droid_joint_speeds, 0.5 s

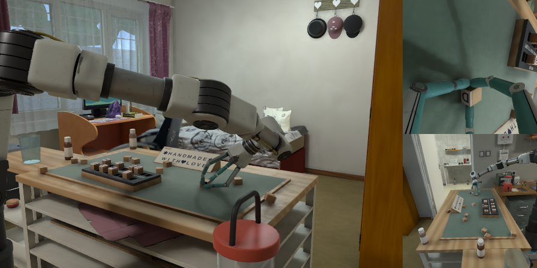R joints 73 48 -103 44 -34 83 91, 595 -283 26, -13 72 -68, 39 67 63, 24, tips 0 -7 199, 6 3 199, -36 20 200. Torso joints 488. Base. Camera -362 -863 398, 84 52 -17, 53 -85 0

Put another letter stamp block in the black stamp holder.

[0.00, 0.00, 0.00, 0.00, 0.00, 0.00, 0.00, 0.89, 0.000, 0.000, 0.000, 0.000, 0.000, 0.000, 0.013, -0.007, 0.002, 0.000, 0.000, 0.000, 0.000]
